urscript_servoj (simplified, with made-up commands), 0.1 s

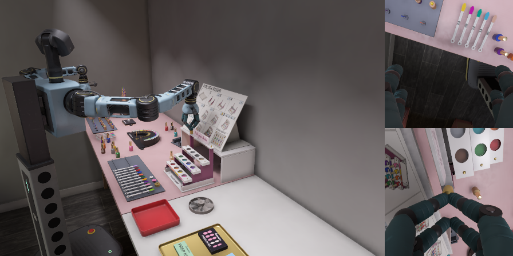R joints 83 56 -73 71 -94 96 44, 555 -386 986, 4 7 -100, -87 49 0, 0, tips 18 -7 131, 19 5 132, -19 7 131, -19 -5 131. L joints 44 101 -36 119 -79 94 -68, 355 422 1016, 0 0 -100, 0 -100 0, 112, tips 19 66 131, 19 -66 131, -19 -66 131, -19 66 131. Torso joints 683. Base. Camera -388 -1362 1458, 66 67 -33, 71 -70 -1
right: servoj([1.4561, 0.9769, -1.2761, 1.2395, -1.6370, 1.6749, 0.7626])
right: rq_move(255)
right: set_thumb([0.018, -0.007, 0.131])
right: set_index([0.019, 0.005, 0.132])
right: set_middle([-0.019, 0.007, 0.131])
right: set_ring([-0.019, -0.005, 0.131])
left: servoj([0.7672, 1.7588, -0.6258, 2.0688, -1.3797, 1.6365, -1.1882])
left: rq_move(0)
left: set_thumb([0.019, 0.066, 0.131])
left: set_index([0.019, -0.066, 0.131])
left: set_middle([-0.019, -0.066, 0.131])
left: set_ring([-0.019, 0.066, 0.131])
set_torso([0.683])
set_base([0.000, 0.000, 0.0000])

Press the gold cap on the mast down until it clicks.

right: servoj([1.4340, 0.9757, -1.2820, 1.2339, -1.6366, 1.6512, 0.7577])
right: set_thumb([0.018, 0.024, 0.108])
right: set_index([0.019, -0.037, 0.090])
right: set_middle([-0.019, -0.034, 0.092])
right: set_ring([-0.019, 0.037, 0.091])
left: servoj([0.7656, 1.7473, -0.6190, 2.0649, -1.3851, 1.6465, -1.1834])
